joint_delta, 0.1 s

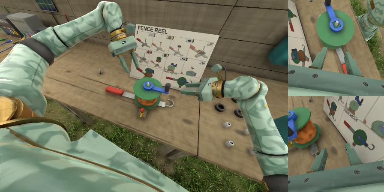R joints 51 21 -37 98 -131 84 -57, 540 -1 88, 16 80 -58, 98 -20 0, 48. L joints 89 61 -67 96 -100 116 -113, 465 261 170, -22 -52 -83, -92 39 0, 46. Torso joints 269. Base. Camera 160 35 454, 53 28 -80, 47 -88 0

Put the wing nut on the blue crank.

L530534455469435540405500 B500500500
